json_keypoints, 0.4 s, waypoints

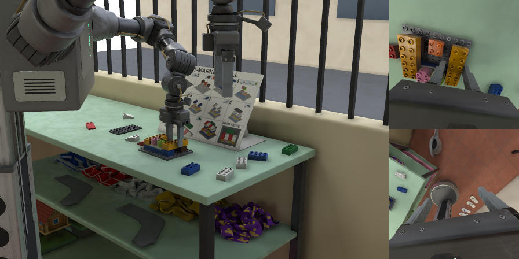R 459 -292 364, 0 0 -100, 0 -100 0, 110. L 384 319 48, 0 0 -100, 63 -77 0, 41. Base. Camera 301 -1313 560, 9 96 -27, 100 -9 0
{"right": {"points": [459.0, -292.1, 483.8, 459.0, -227.1, 363.8, 458.9, -357.1, 363.8]}, "left": {"points": [383.2, 318.5, 167.7, 402.9, 295.0, 47.8, 364.2, 342.2, 47.7]}, "base": [0.0, 0.0, 0.000]}

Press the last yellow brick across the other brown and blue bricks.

{"right": {"points": [458.9, -292.4, 483.6, 458.9, -227.5, 363.6, 458.8, -357.5, 363.6]}, "left": {"points": [383.6, 318.7, 166.7, 390.3, 310.5, 46.7, 377.0, 326.8, 46.7]}, "base": [-0.1, 0.0, -0.001]}
